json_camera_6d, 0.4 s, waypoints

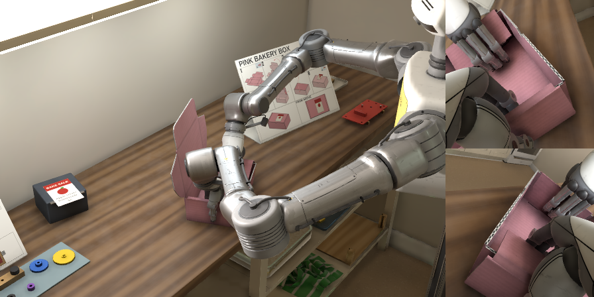R 37 97 1861, -2 85 52, -23 51 -83, 63, tips 13 15 134, 25 93 135, 6 93 135, -11 94 131. L -24 189 1688, -5 92 40, -23 38 -90, 4, tips 17 -39 133, 24 -60 134, 7 -60 133, -11 -60 130. Base. Camera 1063, 2 -86 -52
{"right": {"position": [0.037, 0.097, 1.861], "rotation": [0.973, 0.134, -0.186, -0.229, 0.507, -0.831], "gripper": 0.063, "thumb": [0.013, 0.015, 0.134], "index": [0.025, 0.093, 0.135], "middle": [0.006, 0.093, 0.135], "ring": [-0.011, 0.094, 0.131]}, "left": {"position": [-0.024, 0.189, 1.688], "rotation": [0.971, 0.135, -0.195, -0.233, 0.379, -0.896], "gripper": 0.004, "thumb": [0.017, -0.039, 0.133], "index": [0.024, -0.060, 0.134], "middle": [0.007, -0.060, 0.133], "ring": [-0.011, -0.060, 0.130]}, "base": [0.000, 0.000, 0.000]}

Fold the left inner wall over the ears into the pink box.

{"right": {"position": [0.032, 0.096, 1.854], "rotation": [0.974, 0.133, -0.185, -0.228, 0.510, -0.829], "gripper": 0.082, "thumb": [0.011, 0.001, 0.134], "index": [0.025, 0.100, 0.135], "middle": [0.007, 0.099, 0.135], "ring": [-0.011, 0.099, 0.131]}, "left": {"position": [-0.024, 0.188, 1.688], "rotation": [0.972, 0.136, -0.193, -0.231, 0.377, -0.897], "gripper": 0.000, "thumb": [0.013, -0.067, 0.121], "index": [0.023, -0.047, 0.129], "middle": [0.006, -0.055, 0.132], "ring": [-0.011, -0.058, 0.129]}, "base": [0.000, 0.000, 0.000]}
